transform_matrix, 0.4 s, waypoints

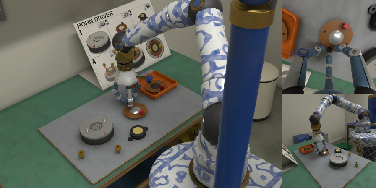R 556 -88 46, 0 0 -100, 0 100 0, 29, tips 0 -22 147, 20 12 146, -19 11 147. Base. Camera -289 537 834, 63 -51 -59, -66 -75 -5
matrix: -1.000 -0.003 -0.001 0.556 -0.003 1.000 0.002 -0.088 0.001 0.002 -1.000 0.046; gripper: 0.029; thumb: 0.000 -0.022 0.147; index: 0.020 0.012 0.146; middle: -0.019 0.011 0.147
base: 0.000 0.000 0.000

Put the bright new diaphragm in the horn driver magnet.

matrix: -1.000 -0.003 0.001 0.556 -0.003 1.000 0.002 -0.087 -0.001 0.002 -1.000 0.037; gripper: 0.013; thumb: 0.000 -0.013 0.147; index: 0.015 0.009 0.146; middle: -0.011 0.007 0.147
base: 0.000 0.000 0.001
